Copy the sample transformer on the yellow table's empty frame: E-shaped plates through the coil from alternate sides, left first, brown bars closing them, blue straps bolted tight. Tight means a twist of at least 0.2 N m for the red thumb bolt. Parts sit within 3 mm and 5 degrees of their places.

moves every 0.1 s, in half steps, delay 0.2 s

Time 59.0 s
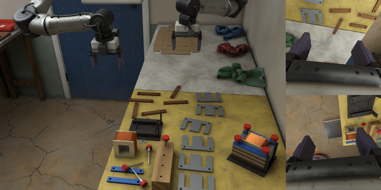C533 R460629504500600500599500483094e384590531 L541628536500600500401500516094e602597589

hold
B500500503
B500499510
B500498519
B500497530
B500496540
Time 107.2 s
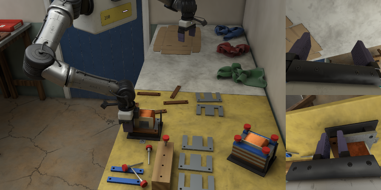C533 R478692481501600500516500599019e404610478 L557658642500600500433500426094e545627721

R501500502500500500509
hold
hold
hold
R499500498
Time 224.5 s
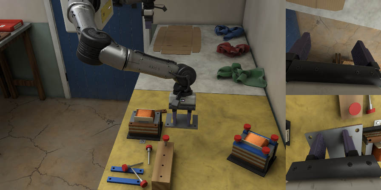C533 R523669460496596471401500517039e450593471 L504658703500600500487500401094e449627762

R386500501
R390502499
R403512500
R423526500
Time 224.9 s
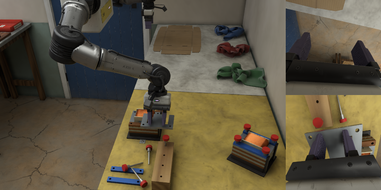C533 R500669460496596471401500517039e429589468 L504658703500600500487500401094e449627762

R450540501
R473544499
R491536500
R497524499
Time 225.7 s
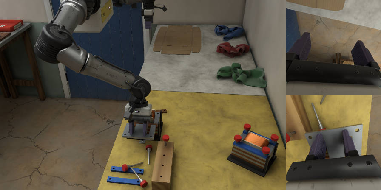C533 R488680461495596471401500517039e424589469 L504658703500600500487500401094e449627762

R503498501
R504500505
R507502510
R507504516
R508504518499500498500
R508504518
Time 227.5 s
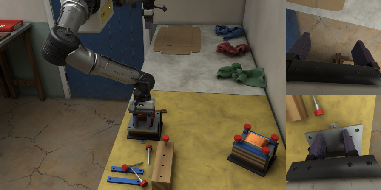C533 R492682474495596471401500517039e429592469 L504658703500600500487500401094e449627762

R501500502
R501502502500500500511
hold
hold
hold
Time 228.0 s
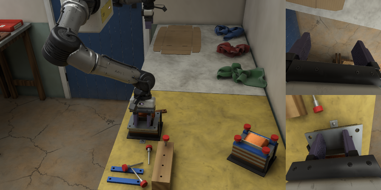C533 R492682475495596471401500517039e430592469 L504658703500600500487500401094e449627762

hold
hold
R498494501
R500488500
R499486492506500499500
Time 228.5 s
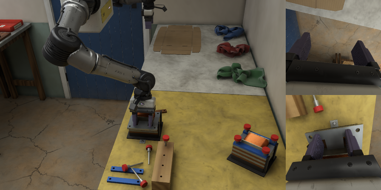C533 R492682475495596471401500516050e429592469 L504658703500600500487500401094e449627762

R497490479514500498500
R493496466523500496500
R492504458529500496500
R492510458531500495500
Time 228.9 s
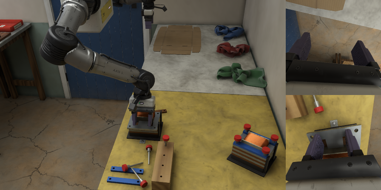C533 R492679472496597478401500516050e426590468 L504658703500600500487500401094e449627762

R494512463526500495500
R497516475518500496500
R500518489510500498500
R502514504
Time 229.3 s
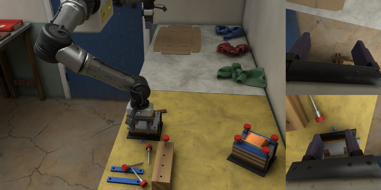C533 R490681464499600497401500516050e424589469 L504658703500600500487500401094e449627762

R501506513
R502502519
R504500523
R505500526
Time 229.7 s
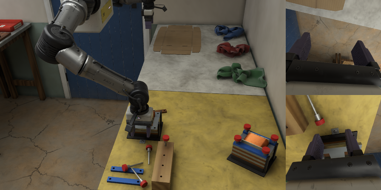C533 R490684465500600500401500516050e424589469 L504658703500600500487500401094e449627762

R503500527
R504500523
R502500519
R503500512
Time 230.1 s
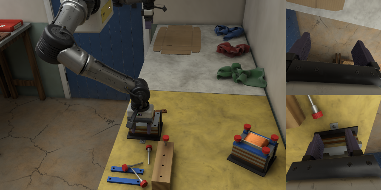C533 R491684470500600500401500516051e425590469 L504658703500600500487500401094e449627762

R501500506
hold
hold
R498496496
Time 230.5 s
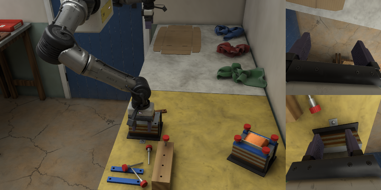C533 R492684472500600500401500516051e425590469 L504658703500600500487500401094e449627762

R499490492
R497476488500502500500
R498464490500506500478
R498452505502514499500
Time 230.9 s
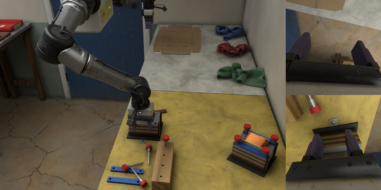C533 R491682471500600500401500517050e424589469 L504658703500600500487500401094e449627762

R499446527502524499500
R498448549500536500500
R498456569502546499500
R496470588502552499500
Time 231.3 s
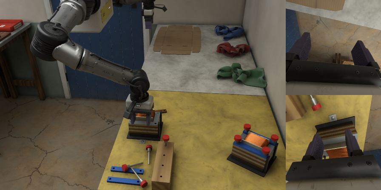C533 R491672474501600500404501529048e419586469 L504658703500600500487500401094e449627762

R495486601503554501500
R497498609503556501500
R498506606502556499500
R496522592502554499500
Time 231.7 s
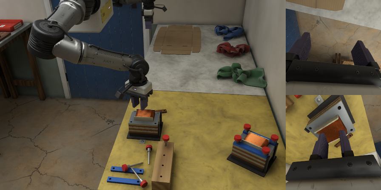C533 R490667492501600501421500562028e420586469 L504658703500600500487500401094e449627762

R494540575502552499500
R497560556502552499500e552524498
R498576540502548499500
R502576528501544497500
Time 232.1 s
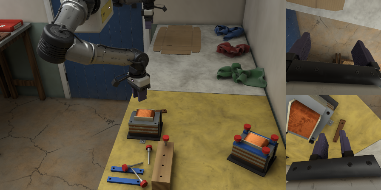C533 R489673510502600501450500587028e429591469 L504658703500600500487500401094e449627762

R496570521502538499500
R498550514502528499500
R500532509500516500500
R500514504
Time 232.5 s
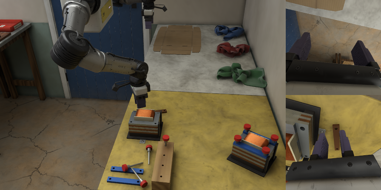C533 R489688516503600501478500598028e438597470 L504658703500600500487500401094e449627762

R501504502500502500500
hold
hold
R500504500
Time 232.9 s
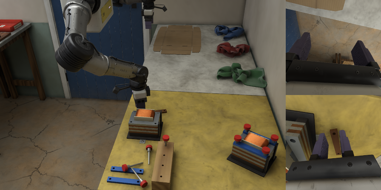C533 R489691517503600501483500599028e439598470 L504658703500600500487500401094e449627762

R500512500
R500522500
R500528500
R501528502
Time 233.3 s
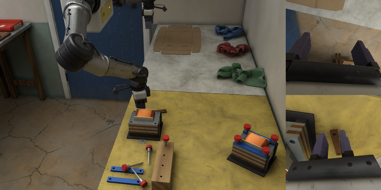C533 R489692517503600501483500599028e440599470 L504658703500600500487500401094e449627762

R501524502
R500518500
R500512500
R500506500
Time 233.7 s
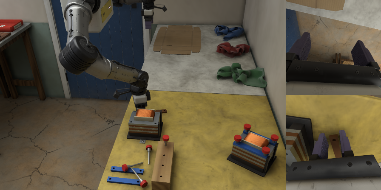C533 R489698517503600501483500599028e442602471 L504658703500600500487500401094e449627762

hold
hold
R500500500500500500472
hold
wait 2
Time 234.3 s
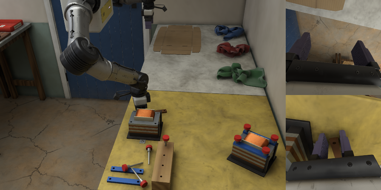C533 R489699517503600501483500599028e442602471 L504658703500600500487500401094e449627762

hold
hold
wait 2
R499494498
R499484498500502500500
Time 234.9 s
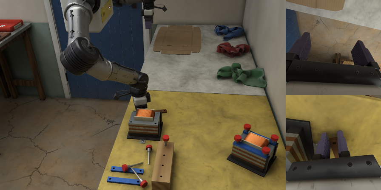C533 R489699517503600501483500599019e442602471 L504658703500600500487500401094e449627762

R498468496500506500500
R495454494500508500500
R492440486500512500500
R487430482500516500500
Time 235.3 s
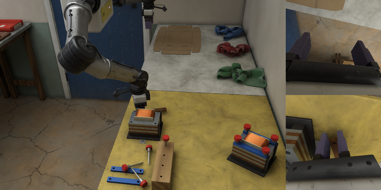C533 R489693516503600500486500599019e439599470 L504658703500600500487500401094e449627762

R483424477501520502500
R480428474499520503500
R478444471499522503500
R475468465501522502500
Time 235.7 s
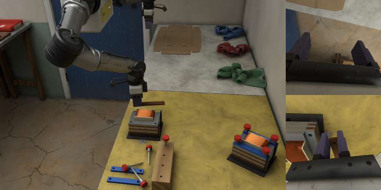C533 R485678512502600500499500600019e428591469 L504658703500600500487500401094e449627762

R476496467501520502500
R481516471501516502500
R489524485498512501500
R496522495500508500500
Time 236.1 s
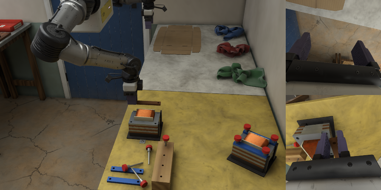C533 R481676505500600500513500599019e421588469 L504658703500600500487500401094e449627762

R500514500
hold
hold
hold
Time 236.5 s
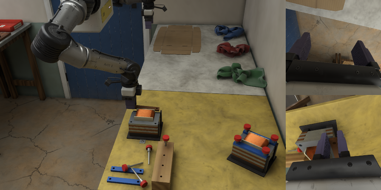C533 R480679505500600500517500599019e422588469 L504658703500600500487500401094e449627762

R501500497
R501502493
R501508488
R502510486499500498500
R505510487
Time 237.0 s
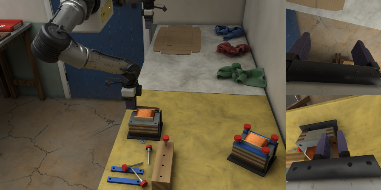C533 R480680503500600500517500599019e422588469 L504658703500600500487500401094e449627762

R504506489
R504502494
R502500495
hold
